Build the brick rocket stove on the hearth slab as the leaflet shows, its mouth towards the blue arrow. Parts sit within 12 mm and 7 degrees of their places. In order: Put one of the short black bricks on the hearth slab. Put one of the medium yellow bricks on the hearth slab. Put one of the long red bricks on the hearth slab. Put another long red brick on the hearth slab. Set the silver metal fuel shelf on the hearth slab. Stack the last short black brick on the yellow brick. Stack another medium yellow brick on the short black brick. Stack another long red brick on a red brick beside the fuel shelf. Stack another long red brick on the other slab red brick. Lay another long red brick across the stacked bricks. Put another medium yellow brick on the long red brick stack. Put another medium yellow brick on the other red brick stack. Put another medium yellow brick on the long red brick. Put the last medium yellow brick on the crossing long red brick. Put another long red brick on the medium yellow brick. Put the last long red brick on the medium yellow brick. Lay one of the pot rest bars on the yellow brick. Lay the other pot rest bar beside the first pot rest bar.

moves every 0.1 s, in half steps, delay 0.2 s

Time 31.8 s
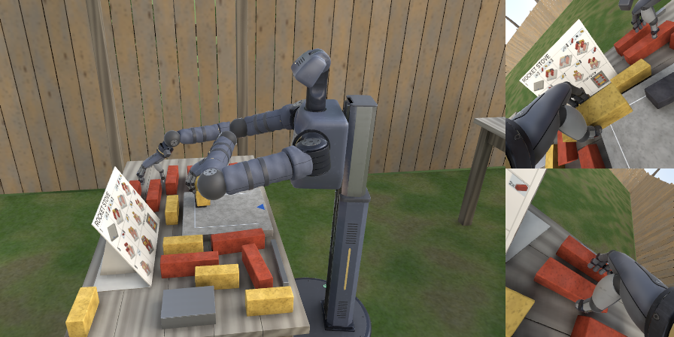C525 R387712664500600500401500488072t515503624i521590625m504590625r488591622l472592608e485660697 L449689605500600499599500515044t516485625i520426626m504426625r487426621l473427609e470644526

R502498499 L491524531e498516528
L497512512t498467492m500509498l500501500e500508510
L500498503e500502500
Le500500497
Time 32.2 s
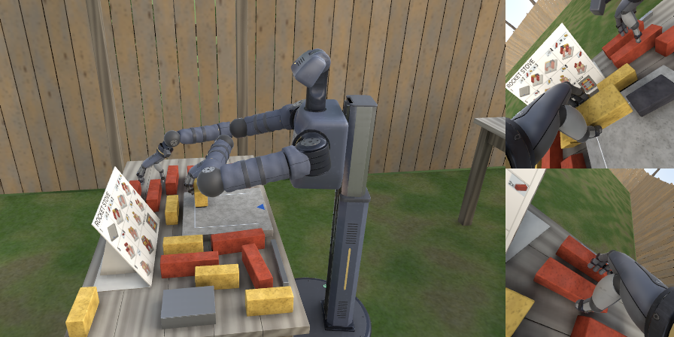C525 R387712664500600500401500488072t515503624i521590625m504590625r488591622l472592608e485660697 L446696615500600500599500513044t516485625i520426626m504426625r487426621l473427609e468648537

L502492499500502500500
hold
hold
hold
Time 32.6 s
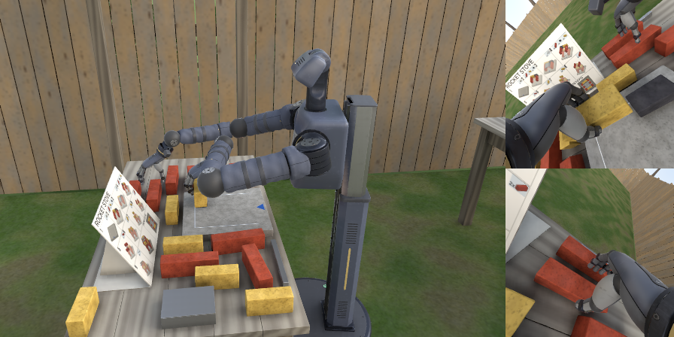C525 R387712664500600500401500488072t515503624i521590625m504590625r488591622l472592608e485660697 L446696615500600500599500512044t515485625i520426626m503426626r487426621l473427609e468649537

hold
hold
L504492499
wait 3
R500518500t500505500i500495500m500495500r500495500l501492501 L498506497504498499500
R500538500500500503500 L495520493506496498500
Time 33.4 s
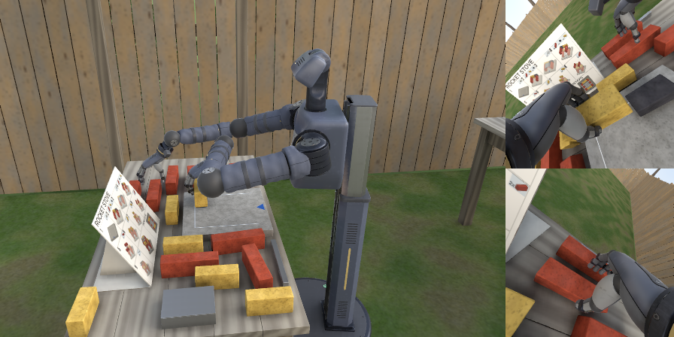C525 R387712664500600500401500488072t515503624i521590625m504590625r488591622l472592608e485660697 L446696615500600500599500512044t515485625i520426626m503426626r487426621l473427609e468649537

R500556500t500505500i500495500m500495500r500495500l500493501 L497536492
R500558500t500504500i500495500m500495500r500495500l500495500 L499544498e506522498
R503548500t500504500i500495500m500495500r500495500l500495500 L503550500e505520504
R502532499t500504500i500495500m500495500r500495500 L503550500e507522503
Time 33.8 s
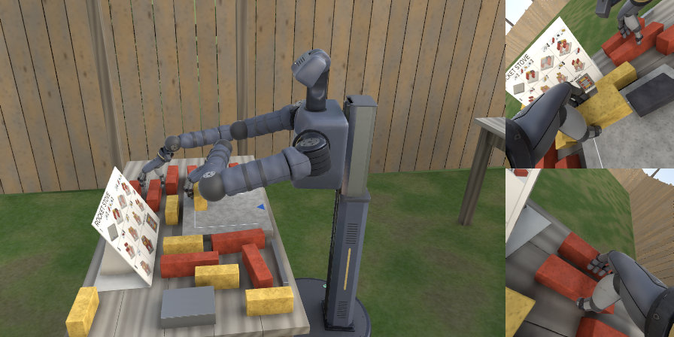C525 R386719664499600500401499488063t515508624i521586625m504586625r488586622l473584609e486663695 L445701614501600502599499514044t515485625i520426626m503426626r487426621l473427609e469652535

R502516499t500504500i500495500m500495500r500495500l500496500 L503552500e508526501
Rt500504500i500495500m500495500r500495500l500496500 L503548500e507524503
Rt500504500i500495500m500495500r500495500l500496500 L502534499e506518501
Rt500499500i500495500m500495500r500495500l499496500 L502516499e503508500
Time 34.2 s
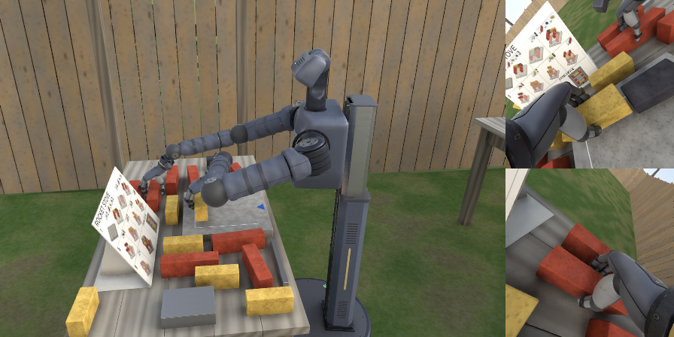C525 R386728664499600500401499488053t515512624i521579625m504580625r488580622l473579609e486666692 L446714615501600502599499514044t515485625i520426626m503426626r487426621l473427609e471657536

Ri500495500m500495500r500495500l499496500 L502502499e501502502
Rt500507499i500497499m500499499r500499500l499500500 Le500500500
Rt501520497i499491498m500496498r500497499l500499500
Rt502531494i499486497m500493498r500496499l501498500
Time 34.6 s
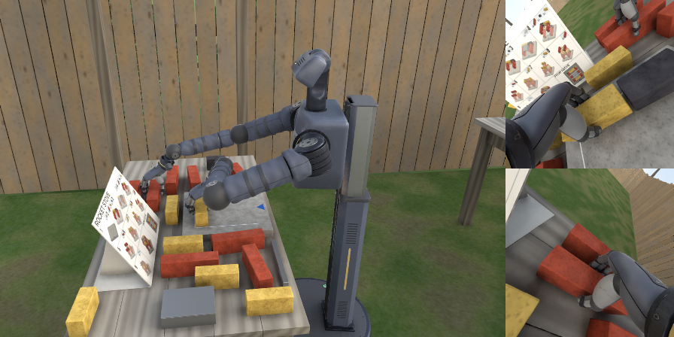C525 R386727664499600500401499488048t515512624i521575626m504575626r488575622l472574609e486666692 L446719615500600502599499514044t514486625i520427626m503426625r487426621l473427609e471660536

Rt502532493i499484497m500491498r500495499
Rt502532492i500482496m500490498 L499502498
R500498500500500500500i500481496m500489497
Rl500498500e495486506
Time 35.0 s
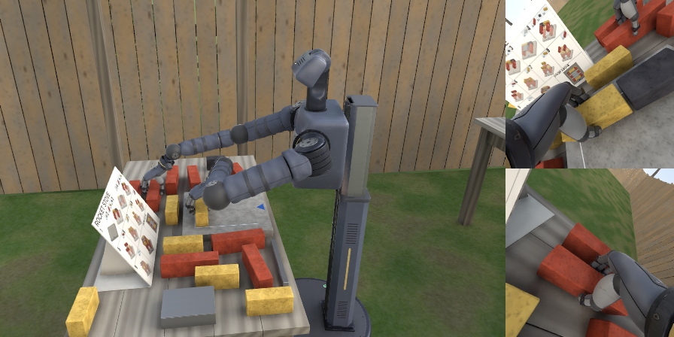C525 R387727664499600500401499487044t515516624i521575625m504575625r487575622l472574609e486666692 L446719615501600502599499514044t514486625i520427626m503426625r487426621l473427609e471660536

Re493474510
Re493472510
Re494474509 Lt501467492i501516496
Re492478506
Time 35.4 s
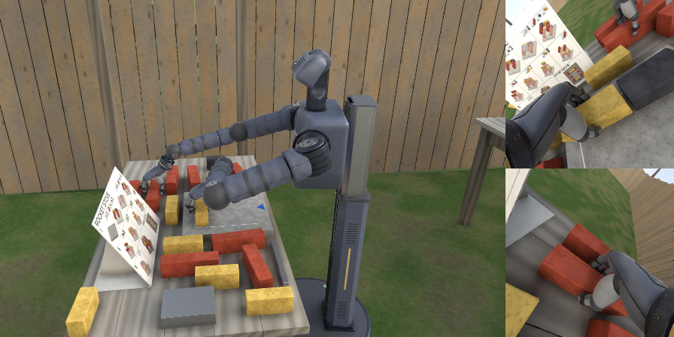C525 R387727664499600500401499487044t516516624i521575625m504575625r487575622l472574609e485664693 L446719615501600502599499514044t514486625i520427626m503426625r487426621l473427609e471660536

hold
hold
hold
R502480499 L499506498t500481497i500509498m500505499r500502500l500501500
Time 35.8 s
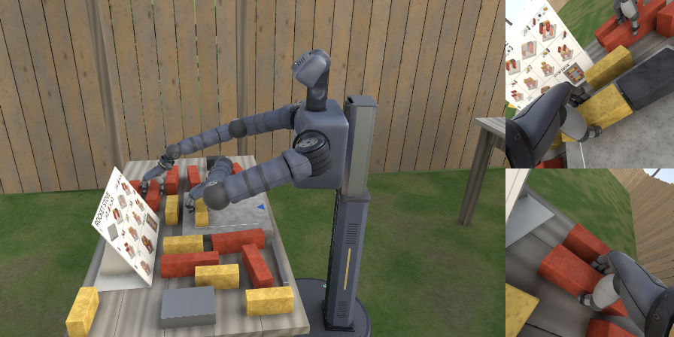C525 R387727664499600500401499487044t516516624i521575626m504575625r487575622l472574609e484660694 L446719615501600502599499514044t515486625i521427625m503427625r487426621l473427609e471660536

R503460498500498500500t500531492r501495499l500497500 Lt500498500i500501500m500501500r500501500l500501500
R502428496500488503500 L502504499t500501500i500498500m500498500r500498500l500498500
R507400493500476503500 L503498498t500502500i500497500m500497500r500497500l500497500
R523380484500466500500e508452541 L506472498t500502500i500496500m500496500r500495500l500495500
R540382474500462500500t499532491l501497500e513452545 L507442495t500505500i500493500m500493500r500493500l500493500
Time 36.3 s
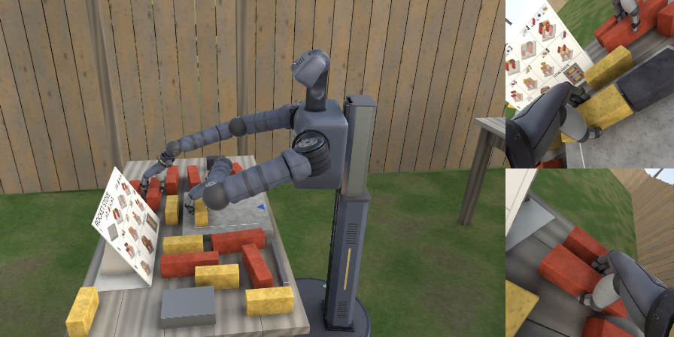C525 R387722664500600500401500484044t516515625i521574626m504574625r488574622l472573609e485657697 L445719615501600502599499514047t515489625i521426626m503426625r487426621l473427609e471660536

R558396464500462500500e518458546 L504424478500502500500t500509499i500487500m500488500r500488500l500486499
R572414456500462500500e520470542 L499424454500502497500t500506500m501490500r500490500l499488499
R580428450500462500500e524476540 L495442425501502494500t500502500
R586442445500462500500e522482534 L493464401501504492500
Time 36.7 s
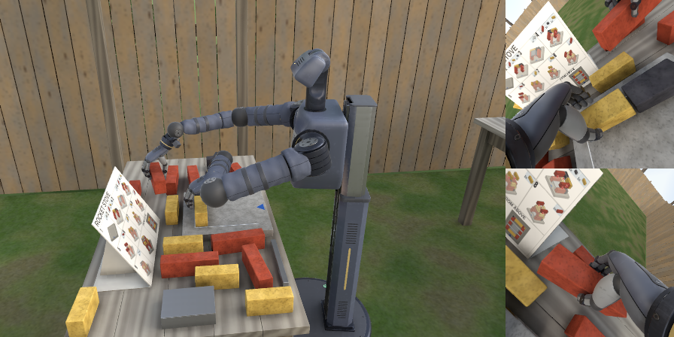C525 R395701659500600500409500459044t516515625i521574626m504574625r488574621l472573609e488649707 L446709613501600502599499514060t515493625i522418626m503418625r487418622l473417609e470655534

R591454442499460498500t498533491m501491497e520486528 L491478388501504492500i499500500
R595462440499460498500e519492523 L492486385501504492500
R595470440499462498500e516494518 L491490388501504492500
R597478440499462498500e512498513 L491492388500502493500
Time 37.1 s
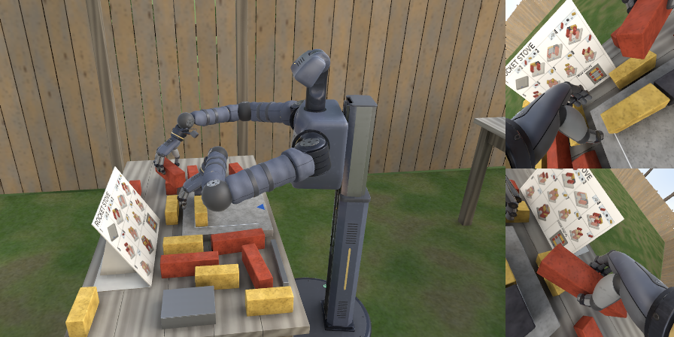C525 R412690648499600500424500435044t516515625i521574626m504574625r488574621l472572609e493645714 L444700594506600503599493511069t515496625i521411625m504412625r487412621l472410608e475648514

R595482440500462500500e509502509 L491496388500502493500
R596486438500462500500e506504505 L491498388500504493500
R596490438499462498500e500502500 L490498387501504494500
R597494440499462498500e497504495 L490500387501504494500
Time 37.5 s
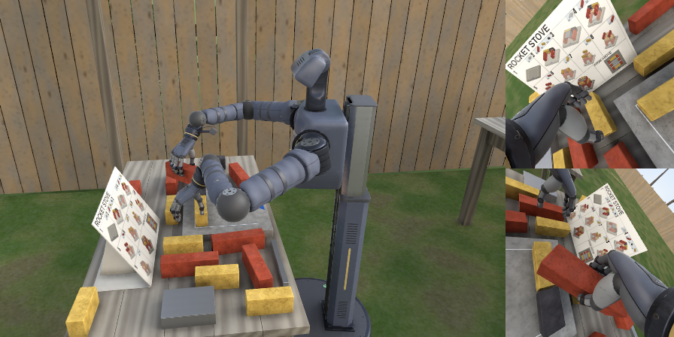C525 R433687636499600500446500416044t516515625i521574626m504574625r488574621l472573609e496645718 L442699570512599504599487509069t515495625i521412625m504412625r487412621l472410608e488644493

R596498441500462500500e493504493 L491502388501502492500
R595500440500460500500e487506485 L490502389501502492500
R596506441502460499500t497533491m500491498l500498500e482512478 L490504389500504493500
R594510442500462497500e480516472 L490506387500504493500
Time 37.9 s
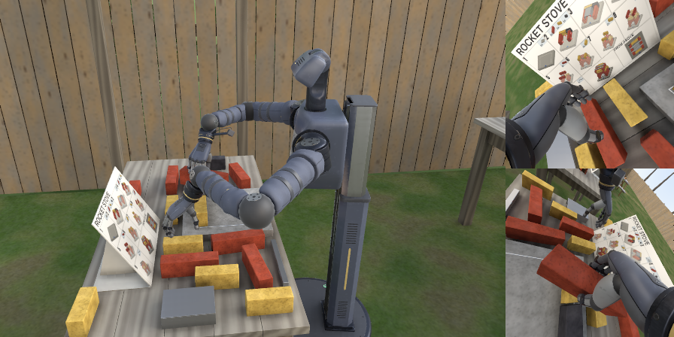C525 R453687624499600500471499404044t516515625i521574626m504574625r488574621l472573610e495646717 L440699546518598505598482506069t515495625i521412625m504412625r487412621l472410608e504640479

R588518447499466498500e481514474 L491510388500504493500
R573520455500470500500 L490510389500502493500
R552524470500476500500 L490514389500502493500
R530520481500484500500 L491516391500504493500
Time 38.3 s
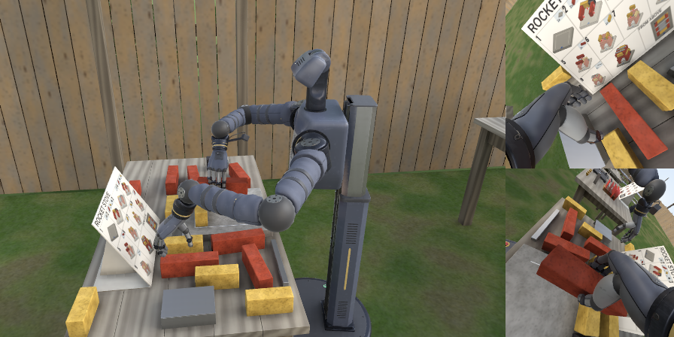C525 R473691612500600500499500400044t515515625i521574626m504574626r488574622l472573610e492650712 L438700522524597505597476503069t515495625i521412625m504412625r487412621l472410608e516638473

R513510491500492500500 L491520401500504493500
L493524414498502494500
L496526439498502497500
L498526462499502498500
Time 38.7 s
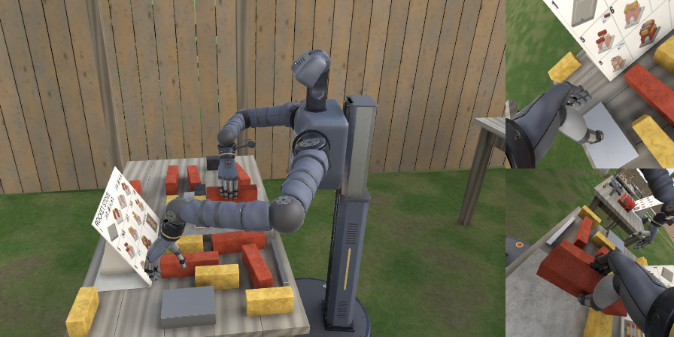C525 R480696607500600500512500401044t515515625i521574626m504574626r488574622l472573610e490653708 L436704499530595505595470501069t515495625i521412625m504412625r487412621l472410608e521637471

L500516483
R501492502
hold
hold
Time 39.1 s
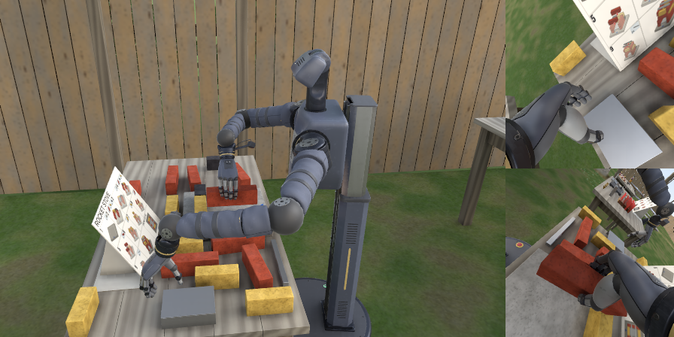C525 R480696607500600500512500401044t515515625i521574626m504574626r488574622l472573610e490653708 L435709489532595504595468500069t515495625i521412625m504412625r487412621l472410608e520639471

R507502500501498502500
R510518500
R510544500
R503564500
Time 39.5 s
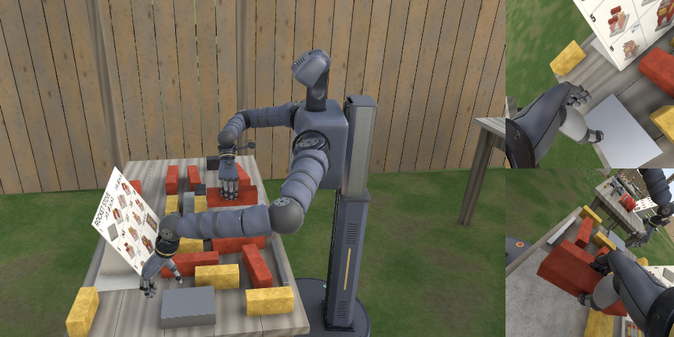C525 R481698607500600500513500401044t515515625i521574626m504574626r488574622l472573610e490653708 L435709489532595504595468500069t515495625i521412625m504412625r487412621l472410608e520639471

R503576500
R502572499
R502548499
R500520500
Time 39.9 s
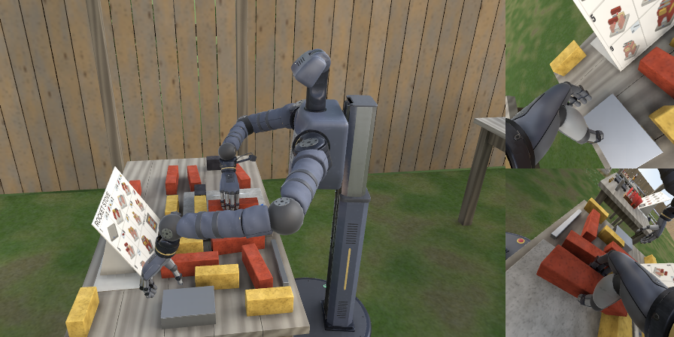C525 R482713607500600501513501401044t515515625i521574626m504574626r488574622l472573610e493661708 L435709490532595504595468500069t515495625i521412625m504412625r487412621l472410608e520639471

hold
R503496500
hold
hold
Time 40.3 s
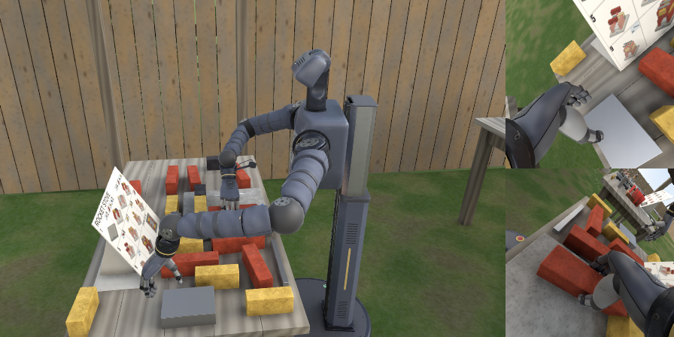C525 R481719607499600500513500401044t515515625i521574626m504574626r488574621l472573610e494664707 L435709490532595504595468500069t515495625i521412625m504412625r487412621l472410608e520639471

R502500499t499517497i500491498m500496499r500498500l500499500 Lt500496500i500504500m500504500r500504500l500503501
Rt500501500i500501500m500500501r500500501l499500500
Rt500499500i500502500m500502500r500502500l500502500 Lm500503500r500503500
R500494500t500498500i500503500m500503500r500503500l500503500 Lt501495500i500503500m500502500
R500474500t500498500i500504500m500504500r500505499l500505500e492482503 Lt500499500i500501500m500500499
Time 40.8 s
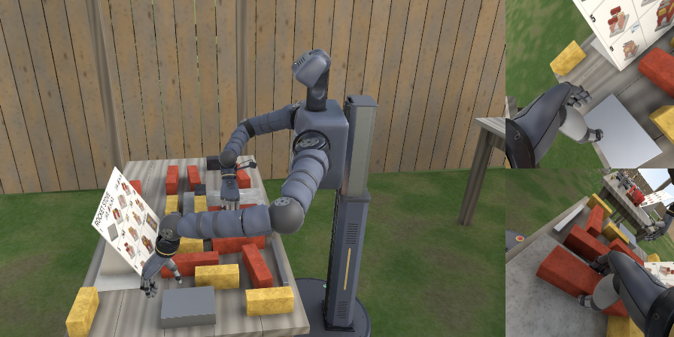C525 R482719607499600500513500401047t514512625i521574626m504574626r488574622l472573610e494665707 L436709490532595504595468500062t515492625i521415625m504415625r487415621l472412609e520639471

R500448503500502500500t500496500i500508500m500508500r500508500l500509500e490470507 Lt500496500i500503500m500501500
R501424512500510500500t501489500i500514500m500514500r500514500l501514499e496460518 Lt500501500i500499500m500499500
R500410524500520500500t501492500
R501420553500528500500t500496500 L501500502
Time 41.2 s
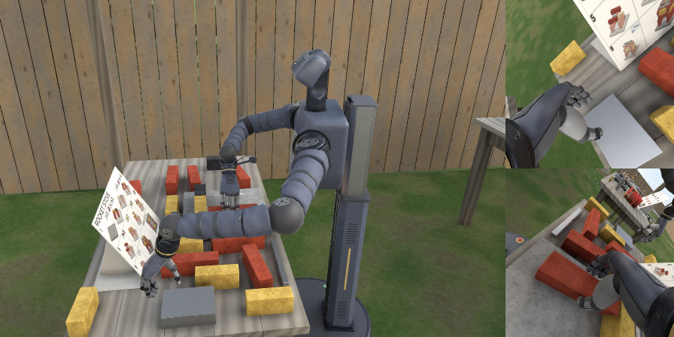C525 R481711607499600500512500401057t514508625i521581626m504581626r488581622l472581610e493661708 L435709489532595504595468500057t515489625i520417625m504416625r487415621l472413609e520639471

R504438581500534500500
R503460601500538497500t500501500l500501500
R504478608500538497500l500501500
R503492611500536500500t500501500l499502500 L500498500
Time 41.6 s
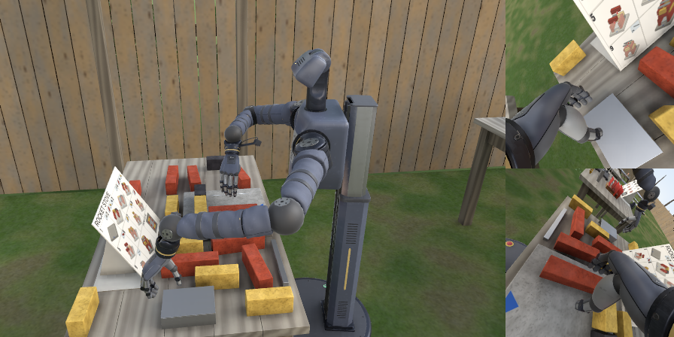C525 R482695620499600500490500401073t515502625i521590626m504590626r488591622l473590609e499652719 L436709490532595504595468500060t515490625i521416625m504415625r487415621l472413609e520638471

R503498611500536500500
R503502611502536499500l500501500
R503506611502536499500
R503510611500536500500
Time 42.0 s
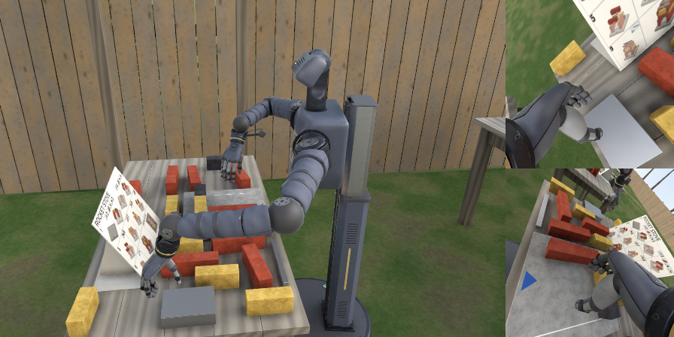C525 R482693644500600500463499407072t515503625i521590626m504590626r488591622l472591609e523645736 L436709490532595504595468500060t515490625i521416625m504415625r487415621l472413609e520638471

R502514609500536500500
R502518609500538500500
R503520611502538499500
R504520608502536499500
